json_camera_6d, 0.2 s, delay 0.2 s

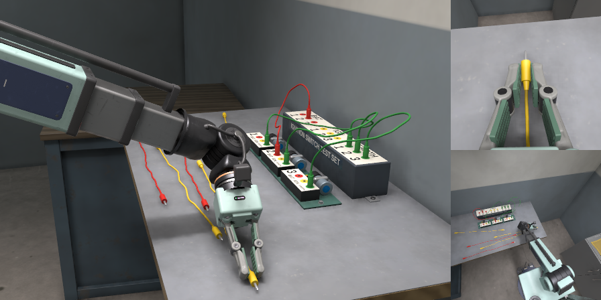R 39 184 811, 17 82 -55, -98 8 -20, 11. Base. Camera 478, 0 -94 -35
{"arm": {"position": [0.039, 0.184, 0.811], "rotation": [0.121, -0.567, -0.814, -0.977, 0.076, -0.198], "gripper": 0.011}, "base": [0.000, 0.000, 0.000]}

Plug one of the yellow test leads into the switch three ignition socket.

{"arm": {"position": [0.052, 0.100, 0.818], "rotation": [-0.020, -0.352, -0.936, -1.000, -0.003, 0.023], "gripper": 0.000}, "base": [0.000, 0.000, 0.000]}
